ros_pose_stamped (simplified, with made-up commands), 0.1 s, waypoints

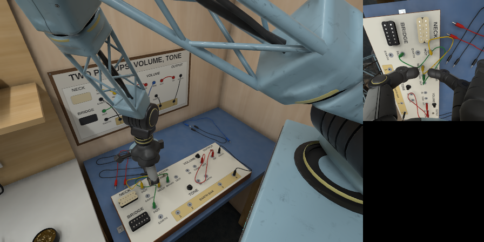R 534 15 130, 0 1 -100, 87 -49 0, 18, tips 0 -22 158, 30 124 157, 0 19 160, -30 125 157. Base. Camera 182 341 724, 44 -68 -59, -84 -55 2
pose: {position: {x: 0.5336, y: 0.0152, z: 0.1301}, orientation: {x: -0.863, y: -0.504, z: -0.003, w: 0.003}}
gripper: {position: 0.0184}
thumb: {thumb_x: 0.0000, thumb_y: -0.0222, thumb_z: 0.1581}
index: {index_x: 0.0303, index_y: 0.1245, index_z: 0.1571}
middle: {middle_x: 0.0000, middle_y: 0.0195, middle_z: 0.1601}
ring: {ring_x: -0.0303, ring_y: 0.1248, ring_z: 0.1569}
base: {forward: 0.0000, left: 0.0000, turn_left: 0.000}

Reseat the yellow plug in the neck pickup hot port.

pose: {position: {x: 0.5360, y: 0.0136, z: 0.1271}, orientation: {x: -0.887, y: -0.463, z: -0.003, w: 0.002}}
gripper: {position: 0.0180}
thumb: {thumb_x: 0.0000, thumb_y: -0.0221, thumb_z: 0.1582}
index: {index_x: 0.0303, index_y: 0.1246, index_z: 0.1570}
middle: {middle_x: 0.0000, middle_y: 0.0198, middle_z: 0.1605}
ring: {ring_x: -0.0303, ring_y: 0.1250, ring_z: 0.1567}
base: {forward: -0.0004, left: 0.0000, turn_left: 0.000}
